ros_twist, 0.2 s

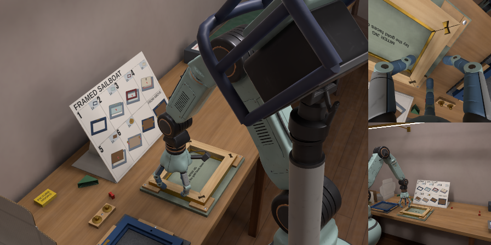R 380 -121 60, 1 -3 -100, 0 100 -3, 63, tips 0 -41 147, 33 20 146, -33 20 146. Base. Camera -110 740 1021, 38 -71 -59, -88 -47 0

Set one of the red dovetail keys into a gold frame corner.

twist: {linear: {x: -0.002, y: 0.001, z: 0.004}, angular: {x: 0.02, y: 0.05, z: 0.00}}
gripper: {position: 0.065}
thumb: {thumb_x: 0.000, thumb_y: 0.000, thumb_z: 0.000}
index: {index_x: 0.000, index_y: 0.000, index_z: 0.000}
middle: {middle_x: 0.000, middle_y: 0.000, middle_z: 0.000}
cmd_vel: {linear: {x: 0.000, y: 0.000}, angular: {z: 0.00}}
